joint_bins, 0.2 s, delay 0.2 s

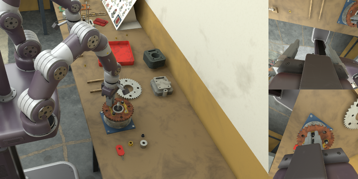R joints -28 31 25 98 1 26 -107, 398 -10 111, -1 0 -100, 72 70 0, 12. L joints 8 -19 21 128 0 50 -8, 280 221 307, 1 0 -100, 0 -100 0, 94. Torso joints 796. Base. Camera 87 -997 1199, 29 66 -69, 94 -32 9

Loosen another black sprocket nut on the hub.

128 128 129 128 127 128 83 60 128 128 128 128 128 128 128 255 128 128 128 128
